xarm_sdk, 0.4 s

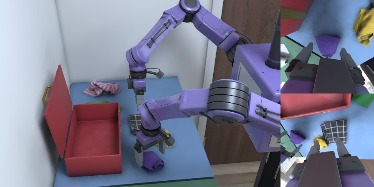R 500 -160 131, -1 17 -99, 3 -98 -17, 56. L 476 63 54, 0 0 -100, -87 -50 0, 94. Base. Camera 560 856 890, -5 -82 -57, -100 7 -2
right.set_servo_cartesian([500.4, -160.2, 130.9, -170.2, 0.4, 2.0])
right.set_gripper_position(504)
left.set_servo_cartesian([476.4, 62.9, 53.6, -180.0, 0.0, -60.1])
left.set_gripper_position(850)
base.move(0.0, 0.0, 0.0)

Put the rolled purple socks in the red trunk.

right.set_servo_cartesian([500.5, -160.2, 130.9, -170.2, 0.4, 2.0])
left.set_servo_cartesian([477.6, 62.1, 23.0, -180.0, 0.1, -56.5])
base.move(-0.1, 0.0, 0.0)
